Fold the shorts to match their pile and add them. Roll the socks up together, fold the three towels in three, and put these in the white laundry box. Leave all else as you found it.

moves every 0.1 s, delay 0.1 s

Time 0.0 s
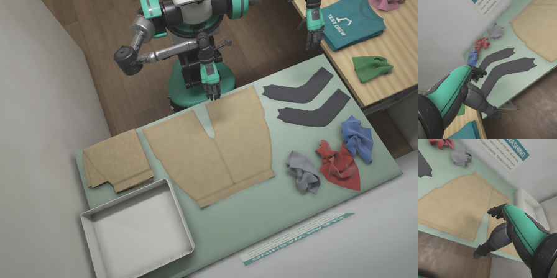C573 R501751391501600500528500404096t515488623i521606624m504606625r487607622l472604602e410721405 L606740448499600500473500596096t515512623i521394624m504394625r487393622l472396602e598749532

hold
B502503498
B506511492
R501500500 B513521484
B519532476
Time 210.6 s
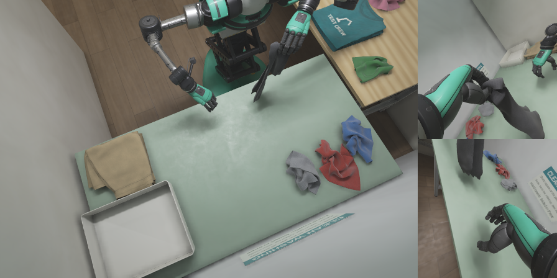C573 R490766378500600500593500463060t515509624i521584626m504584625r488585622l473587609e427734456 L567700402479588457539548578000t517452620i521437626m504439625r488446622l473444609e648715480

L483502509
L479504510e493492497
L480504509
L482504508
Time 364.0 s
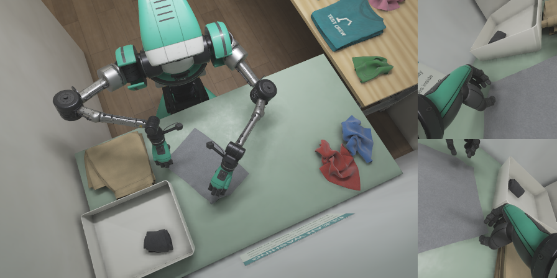C573 R448776314499600510523510403032t515523625i520570626m504570625r487571622l472573609e359715351 L503774284493599486545515588031t515476624i521430626m504430625r487429622l473427609e557749383

R502498501498483499500 L508497543503491499500e525495526
R501498500498483499500 L505496541503490499500
R501500501498482499500 L500498538503490499500
R501499500498482499500 L496498535502490499500
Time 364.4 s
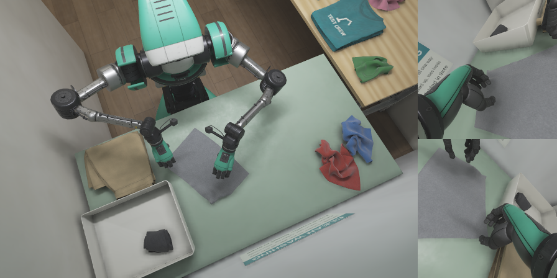C573 R449776314497600506547507412032t515523625i520570626m504570625r487571622l472573609e355717354 L506772301495599488533512594031t515476624i521430626m504430625r487429622l473427609e568748394

R501500501498482499500 L492500532503490499500
R501500501499483499500e493504505 L489500530503490499500
R501500502499483499500 L487501530503490499500
R501500502499483498500 L487502531503490500500
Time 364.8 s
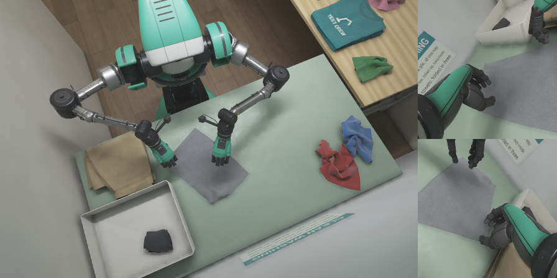C573 R449776314497600503568505427032t515523625i520570626m504570625r487571622l472573609e352720356 L503772315498600491519509598031t515476624i521430626m504430625r487429622l473427609e571748399

R501501503499483498500 L486504531503490500500
R500501502500483499500 L486504531503490500500e498498496
R500502502500483499500 L485504532503490500500e496497494
R500503503499483499500 L485505533503490500500
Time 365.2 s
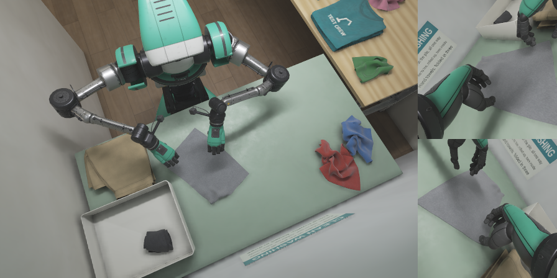C573 R450776315498600502584503446032t515523625i520570626m504570625r487571622l472573609e350722357 L497774328499600494504506600031t515476624i521430626m504430625r487429622l473427609e571748399

R501503504499482498500 L484507534503490500500
R500503504499482498500 L484508534503489500500
R500503503500483499500 L483508534504489500500
R500503503500484499500 L484508532503491499500e487497482
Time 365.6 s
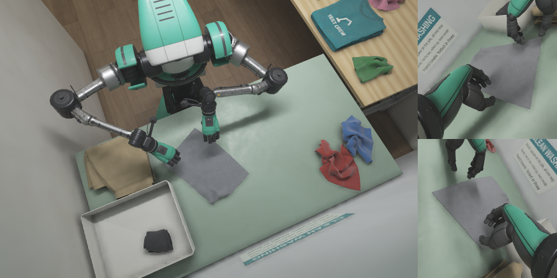C573 R450777316499600501594501465032t515523625i520570626m504570625r487571622l472573609e350724357 L492776340499600496491503600031t515476624i521430626m504430625r487429622l473427609e568749395

R500502502500489499500 L489506521502494499500e491494487
R500501501
L499499501501500500500
hold
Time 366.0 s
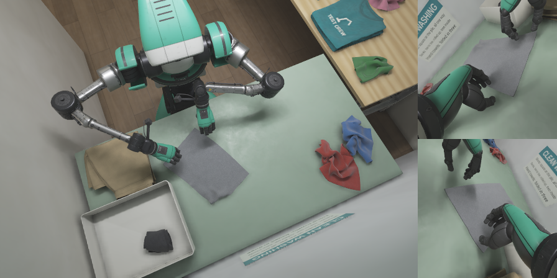C573 R450778317501600500599500484032t515523625i520570626m504570625r487571622l472573609e350726356 L486779351500600499479501598031t515476624i521430626m504430625r487429622l473427609e564748390

R499501499t500501500i501499500m500499500r500499500l500499500 L499500500t500499500i500501499m500501500r500501500l500501500
R496505490499499500500 L491505498500502500500
R492509481499497499500 L483509495499504500500
R491511477500495498500e504502495 L481512494498505500500
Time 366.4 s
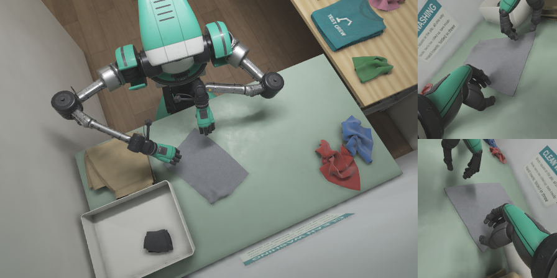C573 R450779316500600500599500484032t515523625i521570626m504570625r487570622l472573609e350726356 L486779351500600500480500598030t515476624i521431625m504430625r487430622l473427609e563748389

R492512479500495498500 L483512495498505500500
R494512485499496499500 L488512497498505500500
R496512491499496499500 L492512498498504500500
R498513496500497499500 L497513499
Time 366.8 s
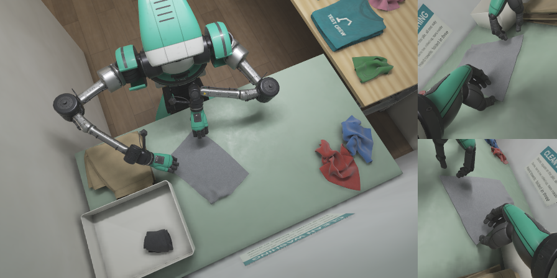C573 R446784307503600500600497491031t515524625i521569626m504569625r487570622l472572609e352727354 L478784348500600497488503599029t515476624i521431625m504431625r487430622l473428609e559751385

R499514499 L499514500500501500500
R500514500 L500514500
R500513501t500501500i500498500r500498500l500498500 L500513501t500498500i500501500m500502500r500502500l500502500e502503503
R501508501t500506499i499496499m500499500r500493500l500493500 L500509500t500497500i500501500m500501500e502500502
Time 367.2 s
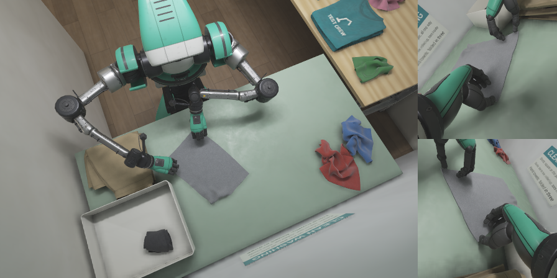C573 R446790306503600500600497493031t515524625i521569626m504569625r487570622l472572609e352729353 L478790348501600497490503599029t515476624i521431625m504431625r487430622l473428609e559754386

Rt500503500i500497500m500498500r500498500l500498500 L500503499t501489498i500504499m500503499r500505500l500506500
R501502500500500499500t500507498i500496499r500495500l501495500 L500501499499500500500t500498500i500503500m500502500r500502500l500503500
Rt502517496i500491498m500495499l501496500 L500500499t501491498i500504500m500503500r500504500l500504500
R501501500t503528490i499485495m500492497r500496500 L500500499t502481493i499510497m500506498r500503500l500503500
